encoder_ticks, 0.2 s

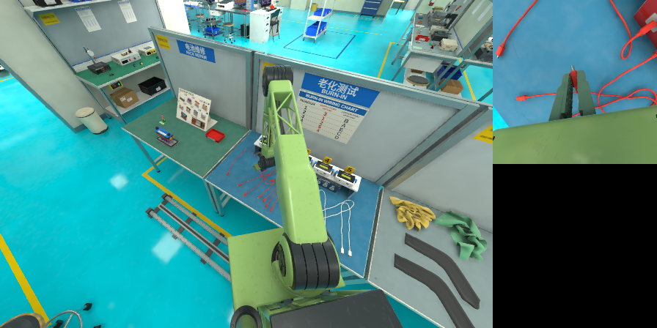R joints 7 71 126 -21 -45 -11, 746 -21 73, 46 20 -86, 39 -92 0, 10. Torso joints 974. Base. Head -10 52. Camera 14 181 1088, 61 -11 -79, -17 -99 0
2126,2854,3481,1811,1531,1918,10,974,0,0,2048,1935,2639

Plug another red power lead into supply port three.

2131,2856,3468,1936,1531,1982,0,973,0,0,2048,1935,2639
